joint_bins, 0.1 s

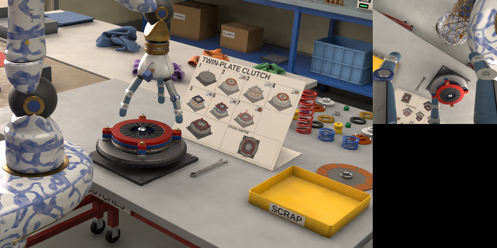R joints 35 -6 2 127 0 60 -123, 311 -160 290, 0 0 -100, 0 100 0, 142, tips 0 -82 147, 71 41 147, -71 41 147. Torso joints 594. Base. Camera -732 -1106 822, 72 58 -37, 64 -76 6

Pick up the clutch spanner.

128 127 128 129 128 128 127 255 128 128 128 128 128 128 128 128 128 128 131 133 126
